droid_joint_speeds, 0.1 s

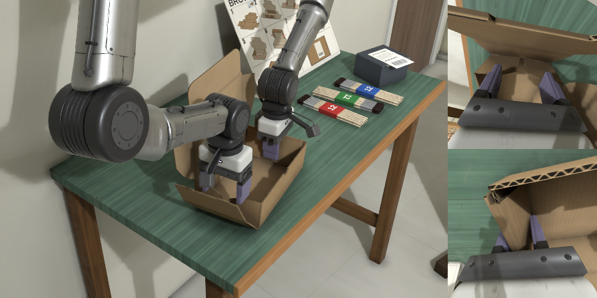R joints -6 29 -91 92 -7 -63 91, -19 -113 31, 0 1 -100, -6 100 1, 29. L joints -11 35 -87 105 -10 -70 3, -31 127 84, 0 0 -100, 100 3 0, 70. Torso joints 660. Base. Camera -476 836 770, 44 -69 -58, -85 -53 -1

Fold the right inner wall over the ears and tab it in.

[0.00, 0.00, 0.00, 0.00, 0.00, 0.00, 0.00, 1.00, 0.00, 0.00, 0.00, 0.00, 0.00, 0.00, 0.00, 0.26, 0.000, 0.000, 0.000, 0.00]
